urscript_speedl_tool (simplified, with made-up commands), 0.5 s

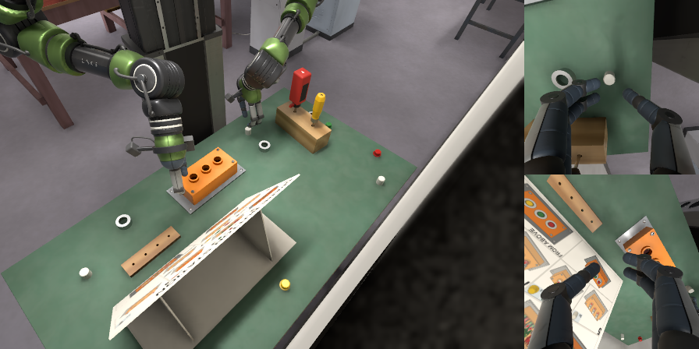R -157 577 417, 0 100 0, -23 0 97, 32, tips 0 -25 146, 12 24 147, -12 24 146. L -4 688 760, 0 100 0, -54 0 84, 31, tips 0 24 145, 12 -24 147, -12 -24 146. Base. Camera 1604, 5 79 61, 100 -6 0

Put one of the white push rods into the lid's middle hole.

right: speedl(in_tool([0.000, -0.001, 0.000, 0.00, 0.00, 0.00]), a=5)
right: rq_move(190)
right: set_thumb([0.000, 0.000, 0.000])
right: set_index([0.000, 0.000, 0.000])
right: set_middle([0.000, 0.000, 0.000])
left: speedl(in_tool([0.004, -0.004, 0.018, 0.00, 0.00, 0.01]), a=5)
left: rq_move(192)
left: set_thumb([0.000, 0.000, 0.000])
left: set_index([0.000, 0.000, 0.000])
left: set_middle([0.000, 0.000, 0.000])
set_base([0.000, 0.000, 0.000])
